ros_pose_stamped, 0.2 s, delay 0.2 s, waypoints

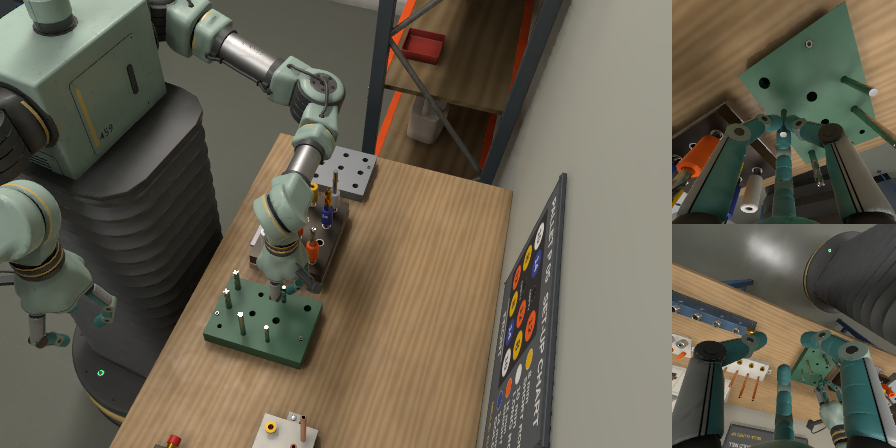R 280 -353 280, 0 0 -100, 0 100 0, 45, tips 0 -31 146, 26 15 146, -26 15 146. L 464 -64 78, 0 0 -100, 11 -99 0, 5, tips 0 10 147, 9 -5 148, -9 -6 148. Base. Camera 759 -586 1041, -22 58 -78, 91 41 5
right_pose: {position: {x: 0.2802, y: -0.3530, z: 0.2801}, orientation: {x: 0.000, y: -1.000, z: 0.000, w: 0.001}}
right_gripper: {position: 0.0447}
right_thumb: {thumb_x: 0.0000, thumb_y: -0.0306, thumb_z: 0.1463}
right_index: {index_x: 0.0262, index_y: 0.0151, index_z: 0.1465}
right_middle: {middle_x: -0.0262, middle_y: 0.0151, middle_z: 0.1465}
left_pose: {position: {x: 0.4636, y: -0.0637, z: 0.0782}, orientation: {x: 0.999, y: 0.054, z: 0.000, w: 0.001}}
left_gripper: {position: 0.0048}
left_thumb: {thumb_x: 0.0000, thumb_y: 0.0099, thumb_z: 0.1474}
left_index: {index_x: 0.0092, index_y: -0.0054, index_z: 0.1475}
left_middle: {middle_x: -0.0090, middle_y: -0.0056, middle_z: 0.1478}
base: {forward: 0.0000, left: 0.0000, turn_left: 0.000}

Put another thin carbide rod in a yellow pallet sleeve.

right_pose: {position: {x: 0.2805, y: -0.3533, z: 0.2798}, orientation: {x: 0.000, y: -1.000, z: 0.000, w: 0.001}}
right_gripper: {position: 0.0448}
right_thumb: {thumb_x: 0.0000, thumb_y: -0.0309, thumb_z: 0.1462}
right_index: {index_x: 0.0264, index_y: 0.0148, index_z: 0.1467}
right_middle: {middle_x: -0.0264, middle_y: 0.0148, middle_z: 0.1467}
left_pose: {position: {x: 0.4632, y: -0.0617, z: 0.1094}, orientation: {x: 0.999, y: 0.054, z: -0.001, w: 0.001}}
left_gripper: {position: 0.0000}
left_thumb: {thumb_x: 0.0000, thumb_y: 0.0009, thumb_z: 0.1414}
left_index: {index_x: -0.0052, index_y: 0.0031, index_z: 0.1377}
left_middle: {middle_x: 0.0051, middle_y: 0.0029, middle_z: 0.1379}
